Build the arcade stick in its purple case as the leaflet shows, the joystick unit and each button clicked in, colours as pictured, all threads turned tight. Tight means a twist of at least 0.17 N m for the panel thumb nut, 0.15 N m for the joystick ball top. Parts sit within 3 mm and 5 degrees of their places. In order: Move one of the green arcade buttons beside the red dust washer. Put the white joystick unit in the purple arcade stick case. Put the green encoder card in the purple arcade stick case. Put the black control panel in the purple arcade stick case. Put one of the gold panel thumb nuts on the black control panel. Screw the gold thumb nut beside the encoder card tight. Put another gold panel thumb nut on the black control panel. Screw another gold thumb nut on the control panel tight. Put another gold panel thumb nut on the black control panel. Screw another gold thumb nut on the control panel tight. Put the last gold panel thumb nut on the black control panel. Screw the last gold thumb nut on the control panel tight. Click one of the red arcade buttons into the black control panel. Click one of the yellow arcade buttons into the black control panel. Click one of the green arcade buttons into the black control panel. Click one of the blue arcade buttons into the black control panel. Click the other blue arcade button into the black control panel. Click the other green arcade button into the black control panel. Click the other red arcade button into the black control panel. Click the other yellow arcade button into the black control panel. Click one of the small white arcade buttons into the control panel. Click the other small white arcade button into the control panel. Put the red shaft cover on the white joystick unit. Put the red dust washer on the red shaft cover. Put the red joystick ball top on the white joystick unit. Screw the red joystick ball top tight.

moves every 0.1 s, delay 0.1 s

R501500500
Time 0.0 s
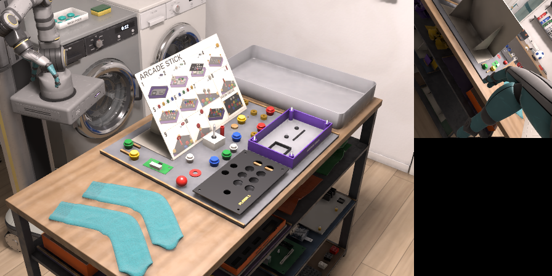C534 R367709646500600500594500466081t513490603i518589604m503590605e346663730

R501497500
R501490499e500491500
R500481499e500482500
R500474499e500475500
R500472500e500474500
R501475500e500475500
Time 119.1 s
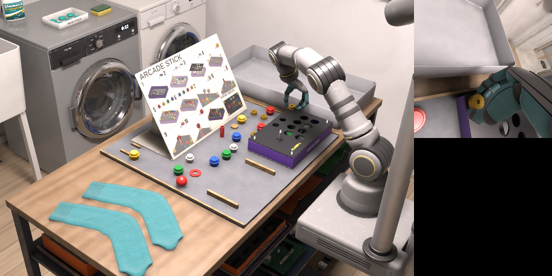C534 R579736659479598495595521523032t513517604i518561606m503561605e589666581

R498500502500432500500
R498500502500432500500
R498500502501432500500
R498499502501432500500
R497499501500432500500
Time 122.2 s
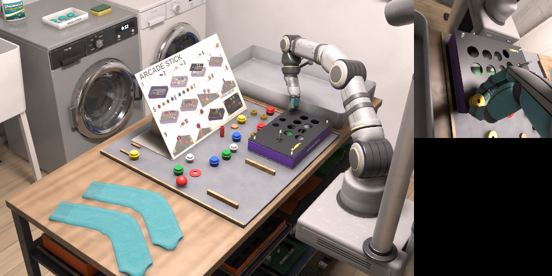C534 R579737658503598521487521403019t512523604i518555606m503554605e608677603

R497500501500568500500t502506499i499493499
R497500502500568500500t503508499
R498500502500568500500t503509498i499493498m500498499
R499500503500568501500t503508499
R499500503500569501500t502509498m500499500
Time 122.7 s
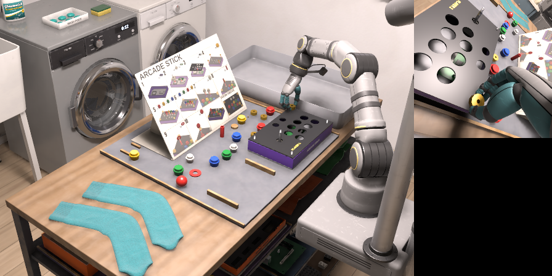C534 R579737659520598508410521462019t512522604i518554606m503553605e614667595

R500500503500568500500t503510498i500492498
R500500503500568500500t502511498m500499500
R501500503500568500500t503510498
R501500503501568500500t502508498i499493498
R502500502501568500500t503508498i499492498
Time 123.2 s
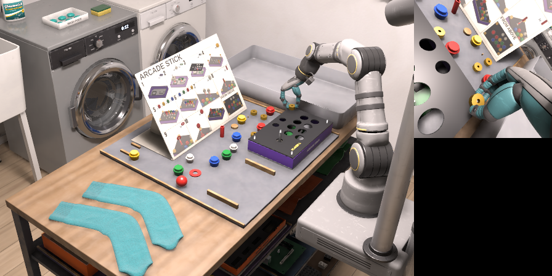C534 R579737659517598487422521559018t512523605i518555606m503553605e612658582

R502500502500568500500t503509497
R502500502500568500500t503507498i499493498
R502500501500568500500t502508498i499491497
R502500501500569499500t502507499i499492498
R502500500500569499500t502509498
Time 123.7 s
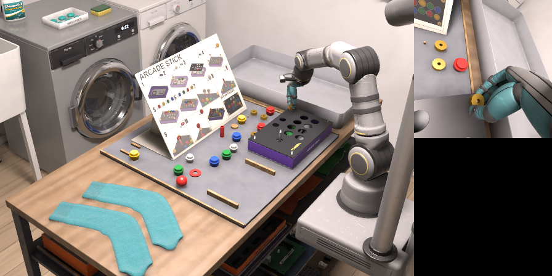C534 R579737659497598479510522597018t513523604i518555606m503553605e604656574

R502500500500569499500i500491497
R502500499501569499500t502511497
R502500499501569500500
R502500498501569500500
R501500498500569500500
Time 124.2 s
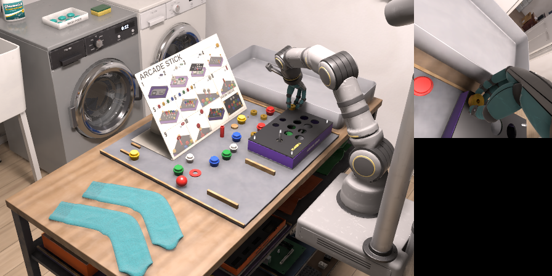C534 R579737659480598494593521530018t512523604i518554605m503553605e591663579

R500500498500568500500
R500500498500568500500
R500500498500568500500
R499500498499568500500
R499500499499565501500t503508498i499493498
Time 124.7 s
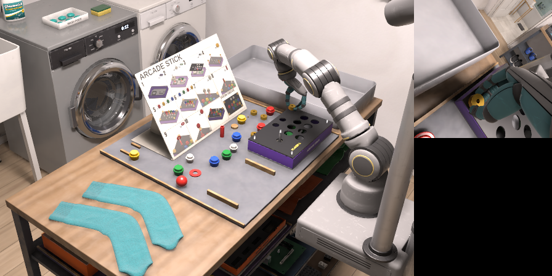C534 R579737658485598514573521435018t512523604i519554605m503553605e585676590

R499500499499545501500t501503500i500498500
R500500500500523501500t500499500i500501500m500501500
Rt500499500i500501500m500502500
Rt500498500i500502500m500503500
Rt500498500i500503500m500503500
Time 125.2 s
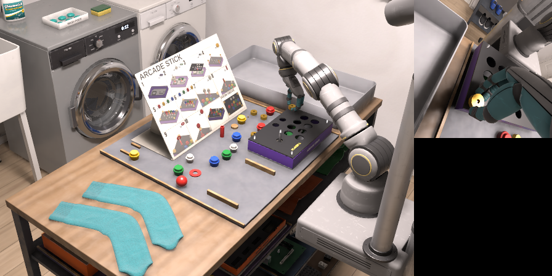C534 R579737658489598518550521416022t512521605i519556606m503555605e586680595

Rt501495500i500506500m500507500
hold
Rt501498500i499504500
hold
hold
hold
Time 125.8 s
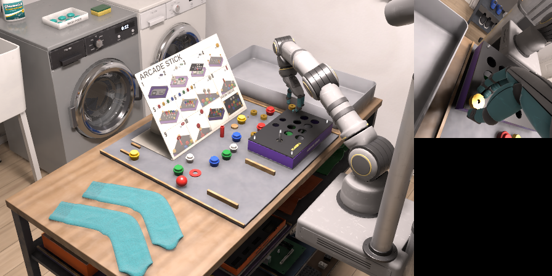C534 R579737659489598518550521416032t512517604i518562606m503561605e586680595

R500500501498481498500
R500500501496462496500
R499500502494447494500
R499499502495444493500
R500499502496444492500
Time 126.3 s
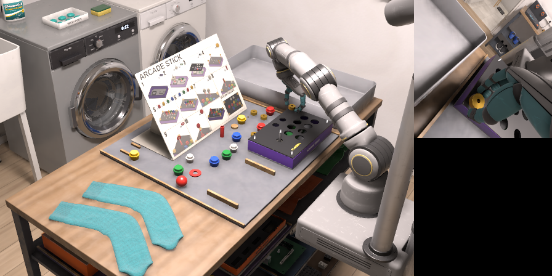C534 R579737659488599506587513452032t513517604i518562606m503561605e583679591

R499499501498444491500
R499499500500444491500
R498499500501444492500
R499499500501444494500
R499500500501444497500
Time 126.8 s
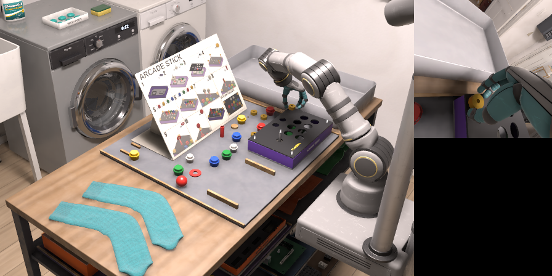C534 R579737659499600500593501536032t513517604i518562606m503561605e584667577

R499500500500444499500
R499500500500444500500
R500500501500444501500
R500500501500445501500
R500500500500448501500
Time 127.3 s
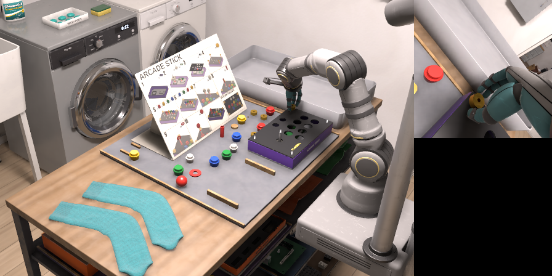C534 R579737659500600499526501597032t513517604i518562606m503561605e599655568

R499500500500452501500
R500500500500456500500
R500499501500459500500
R501499501500460500500
R500499501500459500500
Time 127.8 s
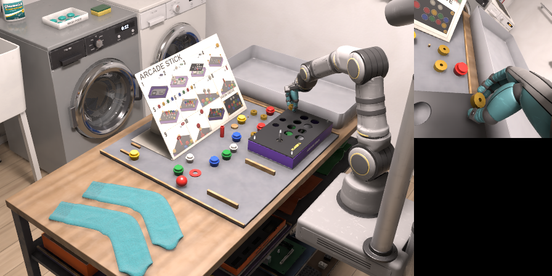C534 R579737658501600499467501594032t513517604i518562606m503561605e611653569

R499500501500455501500
R498500501500451501500
R499499501500447501500
R499499501500444501500
R499500500500443501500
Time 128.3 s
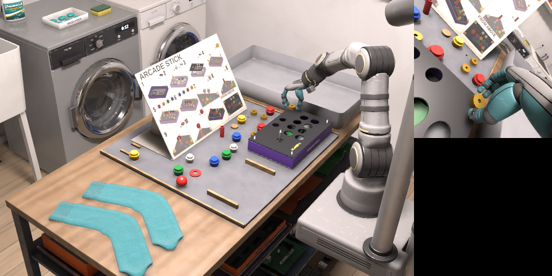C534 R579737658501600500412501547032t513517604i518562606m503561605e617657580

R500500500500443501500
R501500500500444500500
R501500500500451500500t500506500i500494500m500496500
R501501500499469500500m500495500
Rt500506500i500493500
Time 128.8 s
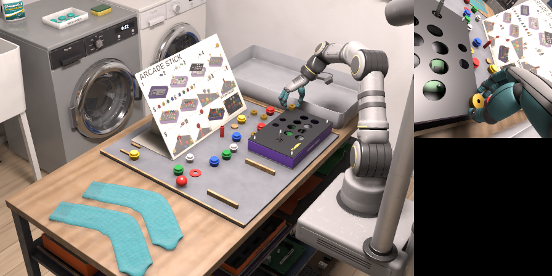C534 R579737659500600500404500472025t513521605i518558606m503559605e619667596

Rt500502500i500493500m500495500
Rt500499500i500493500m500495500
R499500500i500498499
Rm500495500
Ri500500499m500495500
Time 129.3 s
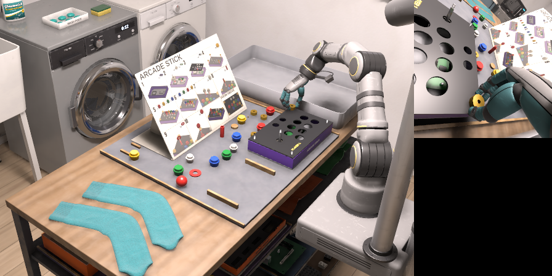C534 R579737658500600500405500470021t513520605i518554606m503553605e619668596

Rt500504499i500496499m501500500
Rt501512497i500491498m501498498
Rt501517496i499488497m501497498
Rt501515496m500495498
R500500500500504500500
R499500500500516500500m500495498
R499500501500528500500
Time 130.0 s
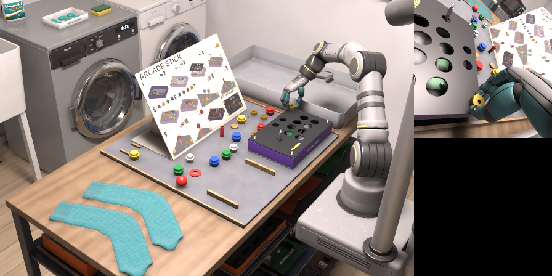C534 R579737658500600499403500476017t513522604i518552606m503552605e619667595

R500499501501535500500
R500499501500536500500
R500499501500537500500
R500500501500537500500t502515496
R500500501500537499500
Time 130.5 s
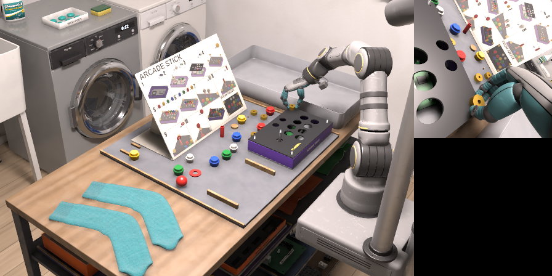C534 R579737659500600500405500530017t512522604i518552606m503552605e618659584

R500500501500536499500t502514496
R501500501500536500500
R501500501501537500500
R501500501500537500500t502515496
R501500500500537499500t502517495i499488495m500494497
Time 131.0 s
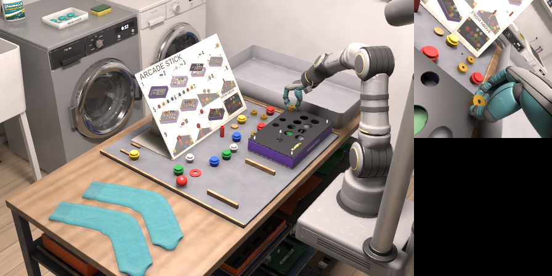C534 R579737659500600500440500580017t513523604i518552606m503553605e615654573

R501500500500537499500t502518494i499486495m500493497
R501500500500537499500t502519494i499485494
R501500500500536500500
R501500500500536500500
R501499500500537499500
